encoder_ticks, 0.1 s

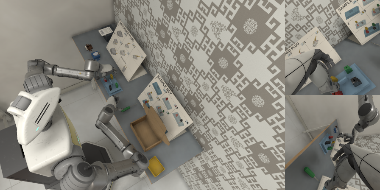R joints 44 15 -90 112 -8 -68 17, 448 160 140, 65 -5 -76, 8 100 1, 46, tips 12 8 134, 17 94 136, 7 47 80, -11 43 71. L joints -8 55 -19 124 19 -57 44, 493 407 126, 7 0 -100, -100 0 -7, 55, tips 13 -15 134, 25 -87 135, 7 -87 135, -11 -43 72. Torso joints 913. Base. Camera 215 -379 1386, 30 37 -88, 87 -49 8
2544,2220,1021,3317,1954,1278,2244,46,12,8,134,17,94,136,7,47,80,-11,43,71,1955,2672,1827,3455,2262,1401,2550,55,13,-15,134,25,-87,135,7,-87,135,-11,-43,72,913,0,0,2048

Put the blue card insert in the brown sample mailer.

2544,2220,1021,3317,1954,1278,2244,46,11,9,134,17,94,136,7,47,80,-11,43,70,1955,2665,1822,3446,2256,1408,2546,53,13,-17,134,25,-85,135,7,-85,135,-11,-43,71,913,0,0,2048
